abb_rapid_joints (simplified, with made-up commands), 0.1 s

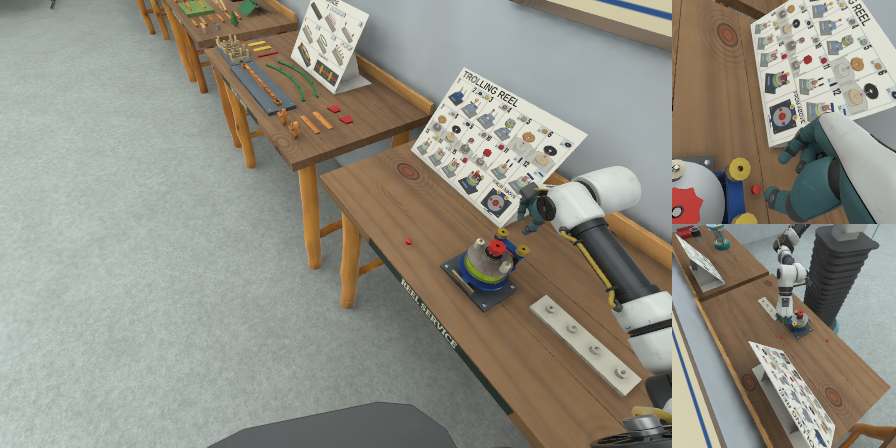R joints 7 52 94 40 -65 21, 470 -532 994, -1 0 -100, 96 -28 -1, 16, tips 15 25 125, 16 68 125, 6 43 74, -10 40 66, -21 40 59. Torso joints 455. Base. Camera 67 -21 1554, 64 -11 -76, -18 -98 0
MoveAbsJ [6.8,52.4,93.6,40.0,-64.6,21.1], v10, fine, tool0;
g_MoveTo 15.8;
Set_thumb [14.9,25.0,124.6];
Set_index [15.6,68.3,125.2];
Set_middle [5.8,43.2,73.7];
Set_ring [-9.9,40.5,65.9];
Set_little [-21.4,39.5,59.0];
Set_torso [454.8];
Set_base [0.0,0.0,0.0];

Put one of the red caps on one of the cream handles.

MoveAbsJ [9.6,50.5,81.8,49.2,-57.3,0.6], v500, fine, tool0;
g_MoveTo 15.9;
Set_thumb [15.6,25.2,124.5];
Set_index [15.4,68.1,125.1];
Set_middle [5.7,43.3,74.0];
Set_ring [-10.0,40.6,65.4];
Set_little [-21.2,39.5,59.1];
Set_base [0.1,0.0,0.0];
